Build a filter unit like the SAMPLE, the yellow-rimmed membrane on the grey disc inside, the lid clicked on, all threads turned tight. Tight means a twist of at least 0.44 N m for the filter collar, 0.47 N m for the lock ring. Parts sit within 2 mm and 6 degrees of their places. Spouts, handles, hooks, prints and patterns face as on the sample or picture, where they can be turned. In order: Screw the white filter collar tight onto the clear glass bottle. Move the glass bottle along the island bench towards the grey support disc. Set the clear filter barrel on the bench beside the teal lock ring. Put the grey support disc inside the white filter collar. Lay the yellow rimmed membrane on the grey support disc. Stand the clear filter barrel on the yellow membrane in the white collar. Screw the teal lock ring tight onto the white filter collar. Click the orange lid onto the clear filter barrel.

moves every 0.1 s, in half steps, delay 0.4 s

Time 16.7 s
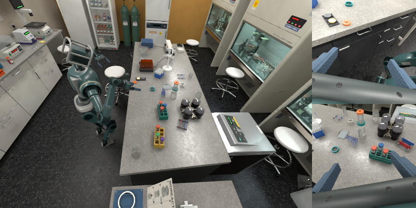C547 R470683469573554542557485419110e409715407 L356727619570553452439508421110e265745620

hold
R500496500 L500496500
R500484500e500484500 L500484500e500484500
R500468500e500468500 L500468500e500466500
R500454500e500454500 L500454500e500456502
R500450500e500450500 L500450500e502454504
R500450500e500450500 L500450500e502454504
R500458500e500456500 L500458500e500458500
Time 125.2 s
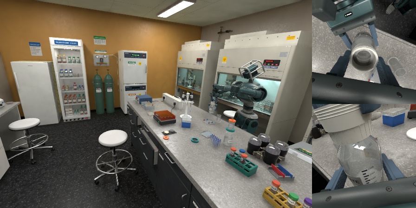C516 R688646698457525413410500544069e747611808 L693623701501600500542499409056e714563630

L500502500500574500500
L500502500500554500500
L501500498500538500500
L503500499500524500500
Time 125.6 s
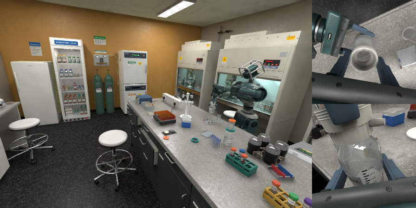C516 R688646698457525413410500544069e747611808 L693623701500600499467499406056e713564630

hold
hold
L503498497498514499500
L503498497498522499500
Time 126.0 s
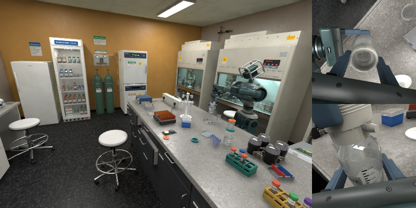C516 R687646699456525414411499545069e748613808 L692623702499600500437500422056e713566629

L503500497498520499500
hold
hold
hold
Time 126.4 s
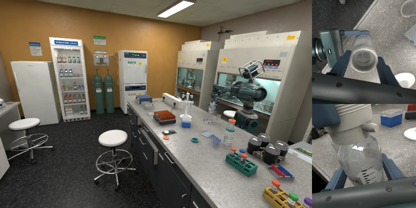C516 R687647699455524414411499546069e749614808 L692623702499600501433500426056e713566629

L506498496496500499524
L506498496496494499500
L501498498498494499500
L500496500
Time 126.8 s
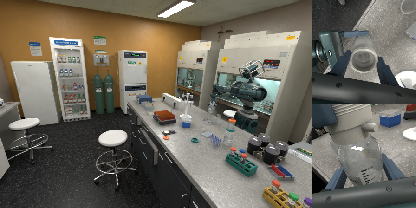C516 R687647700455524414411499546069e750615808 L692624702499600502430500428056e713566629

L502480501500494500500
L502464501500484500500
L500470500500458500500
L500486500500430500500
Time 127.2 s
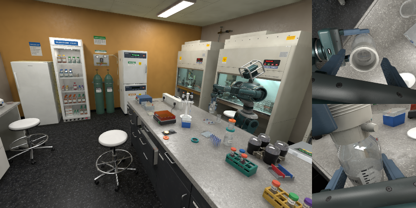C516 R689646698457524413410501544069e747611808 L692623701500600500433500426080e713566629

L500494500500418500500
L501494496503416499490e503484497
L504496482508418496500
L509500465513420494500
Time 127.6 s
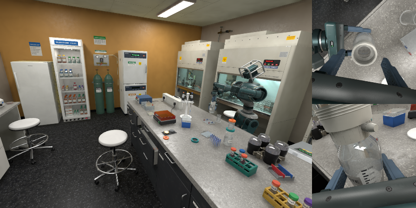C516 R689646698457524413410501544069e747611808 L693618701499600500452500412080e714563629

L513506443522422491500
L515510425530424488500
L516510416533424487500
L517510414533422487500e568528374
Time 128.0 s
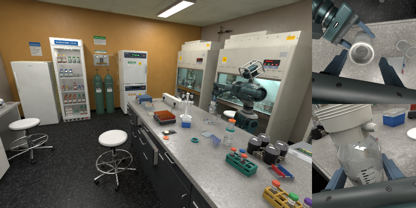C516 R689646698457524413410501544069e747611808 L693617699501600503513503401070e715561627

L516508416533424487500e582524383
L514510416533424487500e597524389
L511516419530424488500e602528403
L510524422530426488500
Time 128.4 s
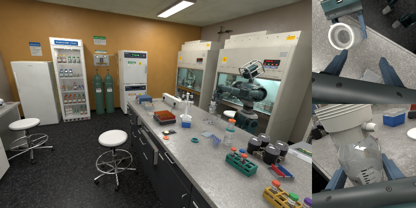C516 R688646698457524413410501544069e747611808 L697619683501597526566518427070e723566602

L507534428533424487500
L505542434532424488500
L503552439530424488500
L503558446530428488500
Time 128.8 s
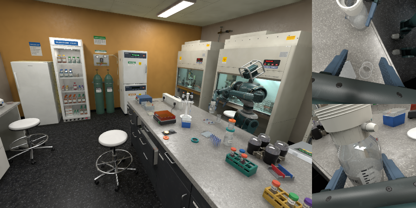C516 R689646698457524413410501544069e747611808 L700622665489588546596522481070e743571578

L503554458525440490500
L502544473517456494500
L500524487510478497500
hold
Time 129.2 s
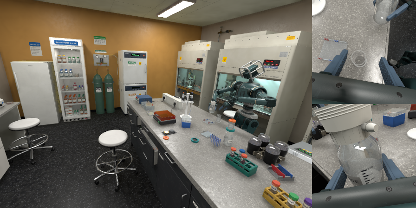C516 R689646698457524413410501544069e747611808 L701631651467578554591510541070e766578567

L500500500
L500500500500500500500
hold
L499502504
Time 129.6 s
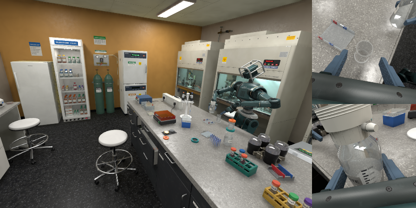C516 R688646698457524413410501544069e747611808 L701639646456573552577500564070e775580564

L487508517
L476516531
L472526536
L475532533e447508517
L482534525
L487534517
